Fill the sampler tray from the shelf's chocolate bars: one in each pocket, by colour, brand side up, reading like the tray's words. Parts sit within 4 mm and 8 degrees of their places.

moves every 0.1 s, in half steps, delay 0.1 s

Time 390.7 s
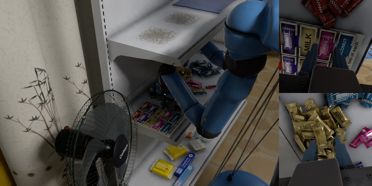C535 R554720635489598516572519433037e607685565 L526727539503599512583504444033e560693465

R502506511 L551458490533500488500
R502502502502500500500 L545472491526500491500
L527486495514500493500
L510496500505500497500
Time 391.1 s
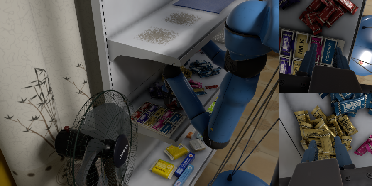C535 R555721639487597520571524434037e609686565 L536718537512593535583510445037e566696454

L502500500
hold
R500500500
R502508509
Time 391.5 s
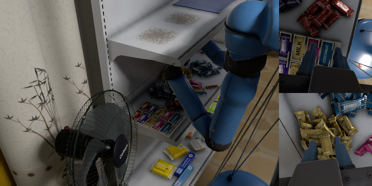C535 R555721639487597520571524434037e609686565 L537717537513592537583510446037e567696453

R507516518498502500500
R505520517
R502520513498500502500
R501518506
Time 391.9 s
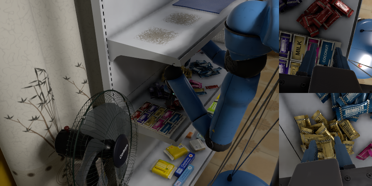C535 R556724642487597519571523433037e609685566 L537717537513592537583510446037e566696453

R499516504500500500500
R498514502
R498510502
R498506502
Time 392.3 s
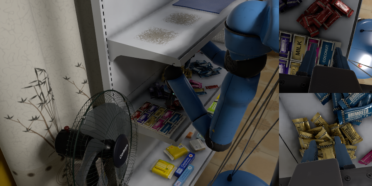C535 R556728643487597519571523433037e609685567 L537717537513592537583510446037e566696453

R500502500
hold
R500500498500500500484
R500498500
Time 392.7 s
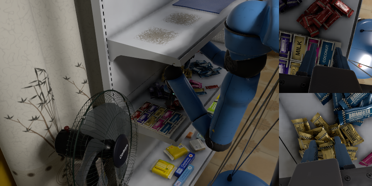C535 R556729643487597519571523433037e609685567 L537717537513592537583510446037e566696453

hold
hold
hold
hold
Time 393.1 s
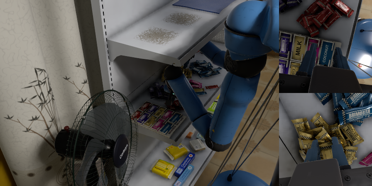C535 R556729643487597519571523433027e609685567 L537717537513592537583510446037e566696453

hold
R500500500500500500490
hold
hold
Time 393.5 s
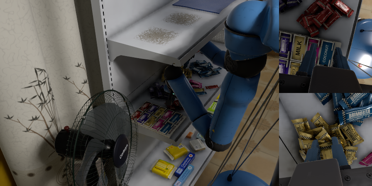C535 R556729643487597519571523433027e609685567 L537717537513592537583510446037e566696453

hold
R500488498
R501478494500498502500
R497468485496486509500
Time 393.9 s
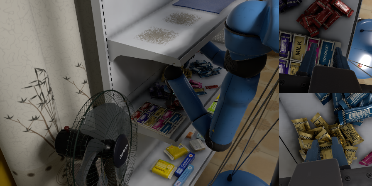C535 R556728643487597519571523433027e609685567 L537717537513592537583510446037e566696453

R491466472490474518500 L500498500500498498500
R487472453489468524500 L500494502506492491500
R484480438489464526500 L498488502511484484500
R481484431490464529500 L498484502515474475500
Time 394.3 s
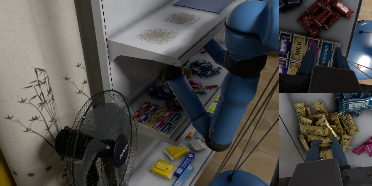C535 R554722637473596511578529444027e612686565 L537717537515591539585509448037e566696452

R482484429490464531500 L497480504519468467500
R482484429492462531500 L497478505519468465500
R484484429492464529500 L498478508518470463500
R484484427492464531500 L500478508516472460500
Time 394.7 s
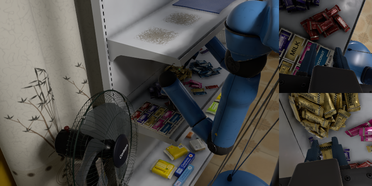C535 R550718621452587494583544465027e617690559 L536713538524581554594494468037e568697448

R484482427493464533500 L501480506517474458500
R484480425493466533500 L501480506515476456500
R484480425495466534500 L503482507511478453500
R484480425495468534500 L505484507508482453500
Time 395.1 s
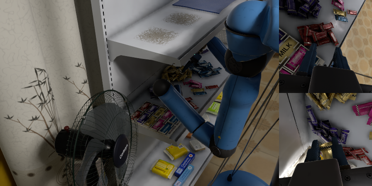C535 R546714605436573475577562484027e622693553 L537708540535564569593466485037e569697445

R484480425495468534500 L505486507506486450500
R485480423495468536500 L505486505504490450500
R487478424493470537500 L505486505502492449500
R487478424493472537500 L505486505500492449500
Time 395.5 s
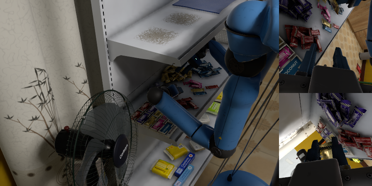C535 R543710588428554456560580499027e625695547 L538705541547545576575434493037e568697445

R489478424494474538500 L505486505498494449500
R489476424494474540500 L505486505498498447500
R490476427492476539500 L505486503498500447500
R491478425490478539500 L505486503496502448500
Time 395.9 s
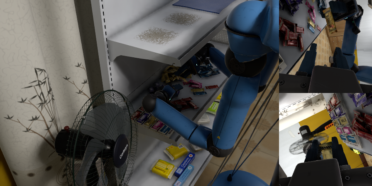C535 R540705572426530439534594505027e627696541 L539702543558525578544410496037e566697447

R490478427490480539500 L505486505496504450500
R492480439491484533500 L505488503496506458500
R495484454493488525500 L504492503496506469500
R499492475497494516500 L502496502498504481500
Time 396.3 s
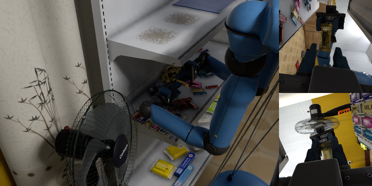C535 R538700556431506428506600502027e629697537 L540699543565504575508400498037e564697449

hold
R500500500
hold
L502500500
L510500512500496502500
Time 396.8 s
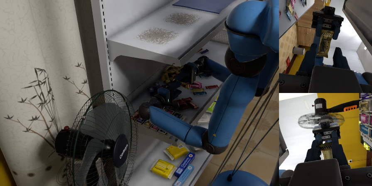C535 R538699553433500426499600501027e629697536 L540699544567500574500400499037e563696449

L520502522500494502500
L520502520500496502500
L513500515
L510500512
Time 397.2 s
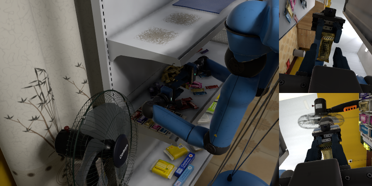C535 R538699553433500426499600501027e629697536 L543699547565500576501400500037e564697449

L508500510
L505500505
hold
hold
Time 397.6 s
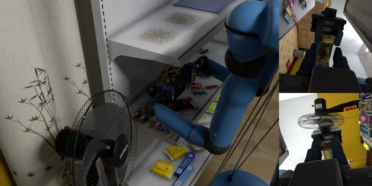C535 R538699553433500426500600501027e629697536 L545699549565501576501400500037e565697449

L500500500500500500484
hold
hold
hold
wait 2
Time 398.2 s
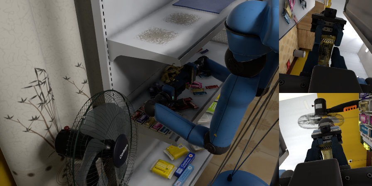C535 R538699553433500426500600501027e629697536 L545699549565501576501400500027e564697449

hold
hold
R500498498498500500510 L500500500500500500490
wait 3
R500500500500500500500
L500498500
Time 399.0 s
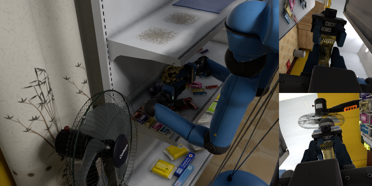C535 R538699553433500426500600500037e629697536 L545699549565501576501400500027e564697449

R507500507 L495498495
R518500520 L487498483
R529502537502500498500 L480504480500498508500
R536506552509502496500 L478512485501496525500
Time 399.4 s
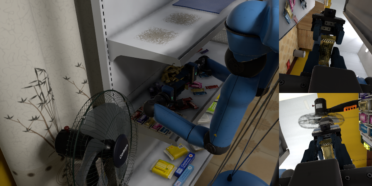C535 R539699555433500426500600500037e629697537 L544699548565501576501400500027e564697449

R534510562520506494500 L481518492500494539500
R529516567531510488500 L484522499498494549500
R527522569538510485500 L485524501498496551500
R524524572540508484500 L485524503498498553500
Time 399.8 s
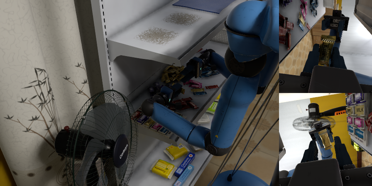C535 R547702568430514430506599514037e628697540 L539703546559517579527404500027e565697448

R524524574538508481500 L483524503496500552500
R526522575537508479500 L483524503494502552500
R528524575537506477500 L484526501492506551500
R528522575538506475500 L484526501490508551500
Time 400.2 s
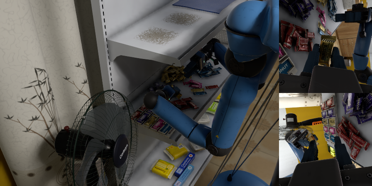C535 R552707584430542443520589541037e627695547 L536708546548541578562422502027e566697447

R528522573536504475500 L484524501488512549500
R530522573534502472500 L482524500487514546500
R530522575533502470500 L480524498485518546500
R530522573531502469500 L480522498481520543500
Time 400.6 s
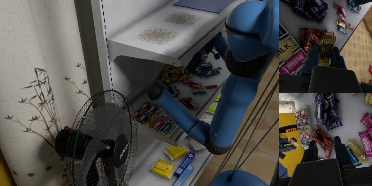C535 R559712601439569460537569562037e625693554 L532714546535563570587451501027e565697449

R531520571529502469500 L480522500480522541500
R531518571529500467500 L476524499478522540500
R531518571527498465500 L474524499476524538500
R531518569524498464500 L474522497475526534500
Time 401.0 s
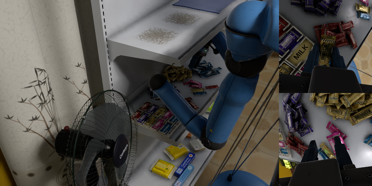C535 R566716617458588478551543574037e621690561 L527719546522581554598480491027e562696455

R531516567522498462500 L472520496473530531500
R532514566520498461500 L470520498470530529500
R529512557517498465500 L472520498468530526500
R523510546514498470500 L474518497467532522500
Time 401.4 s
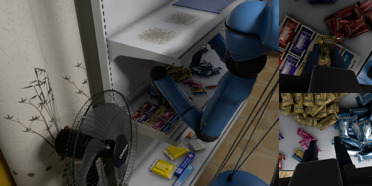C535 R573720632485599492558515580037e616686568 L521724546510594533596500471027e558693464

R514506531510498480500 L481520494466532518500
R505502513 L489524492465532513500
L495524493472524509500
R500500498 L499518496487512505500
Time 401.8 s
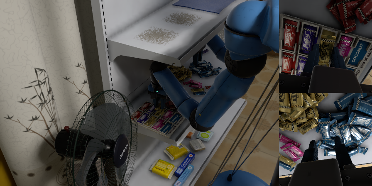C535 R577721639500600499559501581037e613684572 L516729545501600506585502448027e554689474

L500512498
L500506500500500500500
hold
L500498500
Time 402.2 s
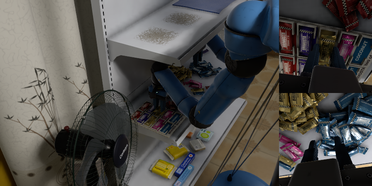C535 R577722639500600499559500581037e613684571 L516732544499600500582500443027e554688476

hold
L502502500
L502508500
L500512500
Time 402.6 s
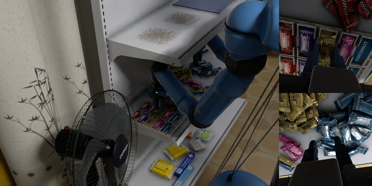C535 R577722639500600499559501581037e613684571 L516733544499600500583500443027e554688476

L500514500
L500514500502500498500
L500510500
L500508500500500500500
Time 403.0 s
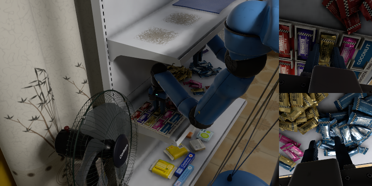C535 R577722639500600499559501581037e613684571 L516736544500600500583500444027e555688475

L500508500
L502504500500500500510
L502502500500500500506
L500500500
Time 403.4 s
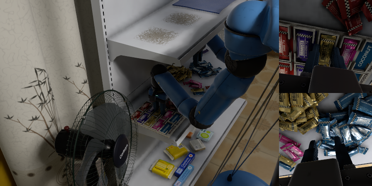C535 R577722639500600499559501581037e613684571 L516737545500600500583500443027e555688475

hold
hold
hold
hold
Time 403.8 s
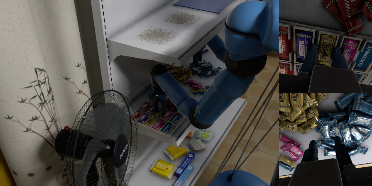C535 R577722639500600499559501581037e613684571 L516737545500600500582500443033e555688475

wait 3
R495504493515504497500 L500486498
R492510488529506496500 L503470496
R494518489533506497500 L506444489504500499500
R497524495531506498500 L515428475506500499500
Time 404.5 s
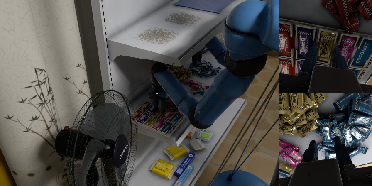C535 R575723638502599513561488579037e614687566 L517733544500600501582500443033e555688475

R500524502523504498500 L531450445508500502500
R501520504513502498500 L546482422510500502500
R500512502 L555498409510500500500
L555500407510500500500
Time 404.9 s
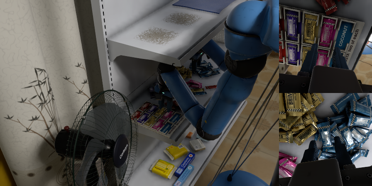C535 R575728638504596527563476574037e616691558 L524724531499600508582505444033e560693464

L553500407506500499500
L553500407504500499500
L552502404502500498500
L548502402501500496500
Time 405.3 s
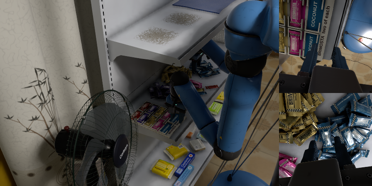C535 R575728638504596527562477574037e616691558 L536724511499599513582508444033e572697443

L535500399503500496500
L517500397504500499500
L499500396506500499500
L486500397506500499500
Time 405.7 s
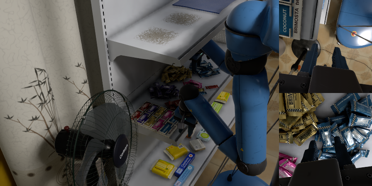C535 R575728638504596527562477574037e616691558 L542724488501599517583509444033e587695423

L482500415504500499500
L484502436504500501500
L489502463
hold
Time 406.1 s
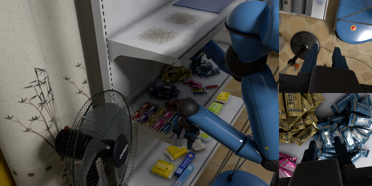C535 R575728638504596527562477574037e616691558 L539724471501598521583511445033e605690423

L498500500498500500500
hold
hold
R503514505
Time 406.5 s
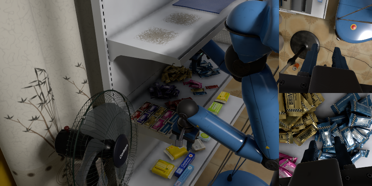C535 R575728638504596527562477574037e616691558 L538724471501598521583510445033e605690424

R502528509500502500500
R502526509
R501518506
R499514504
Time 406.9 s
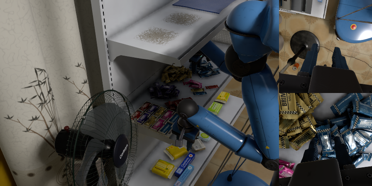C535 R576733640504596527563477574037e616691558 L538724471501598520583510445033e605690424

R501512504
hold
hold
hold
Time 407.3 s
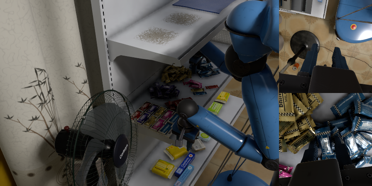C535 R576735640504596527563477574037e616691558 L538724471501598520583510445033e605690424

R500500500502500500484
hold
R500500498500500500500
hold
hold
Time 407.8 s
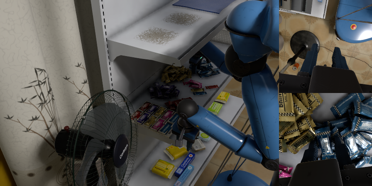C535 R576735640504596528563476574037e616691558 L538724471501598520583510445033e605690424

hold
hold
hold
R500500500500500500490
hold
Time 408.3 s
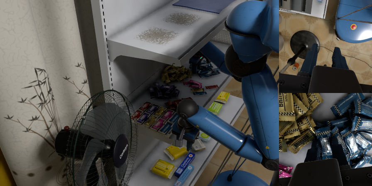C535 R576735640504596528563476574027e617691558 L538724471501598520583510445033e605690424

hold
R498486498
R497472493500498500500
R492446480496486497500
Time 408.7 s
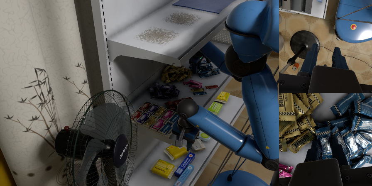C535 R576734640504596528563476574027e616691558 L538724471501598520583510445033e605690424

R485430462493474493500
R474446438493468493500 L500500498
R466472418493468493500
R462492407491468492500
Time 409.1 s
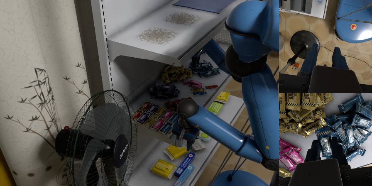C535 R572722632503597525549477584027e615691556 L538724471501598520583510445033e605690424

R458498404491466492500
R458500404493466495500
R460500404493468495500
R460502404493468496500
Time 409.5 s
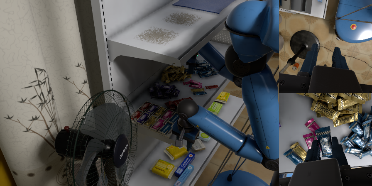C535 R563721611503598521526479594027e616693548 L538724471501598520583510445033e605690424

R458502404494466499500
R458500404498466500500
R458500406498466502500
R456500405497466504500
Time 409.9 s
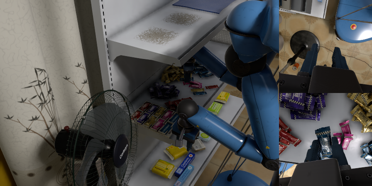C535 R554721590500598519501481598027e617695540 L538724471501598520583510445033e605690424

R456500403495466503500
R458500404495466503500
R458500406496466501500
R458500406496468501500
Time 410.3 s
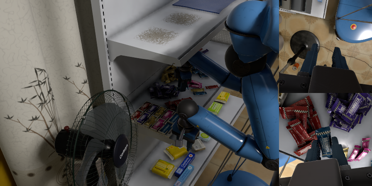C535 R545721569494599516476483596027e618696535 L538724471501598520583510445033e605690424

R456500403494468501500
R458500404494466501500
R458500404494466499500
R458500404493468496500
